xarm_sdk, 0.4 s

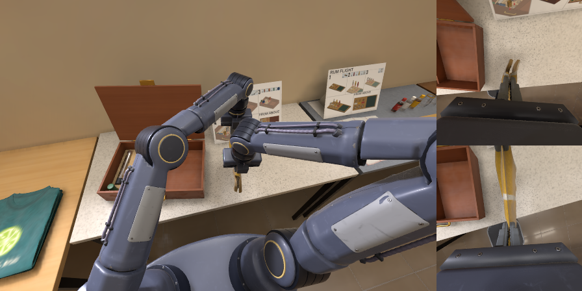R 346 -167 250, 21 -5 -98, -21 -98 0, 4. L 503 -200 250, -1 1 -100, -21 -98 -1, 3. Base. Head -14 50. Camera 46 -21 766, 62 -15 -77, -24 -97 0
right.set_servo_cartesian([346.2, -167.0, 249.8, 179.8, -12.7, -11.9])
right.set_gripper_position(29)
left.set_servo_cartesian([503.1, -200.0, 249.9, -179.5, 0.5, -12.0])
left.set_gripper_position(27)
base.move(0.0, 0.0, 0.0)
head.move(-13.9, 50.0)

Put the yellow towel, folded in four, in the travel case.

right.set_servo_cartesian([388.6, -97.1, 249.5, 179.8, -12.7, -12.0])
right.set_gripper_position(0)
left.set_servo_cartesian([546.5, -130.4, 249.2, -179.6, 0.5, -12.0])
left.set_gripper_position(38)
base.move(-0.1, -0.1, 0.0)
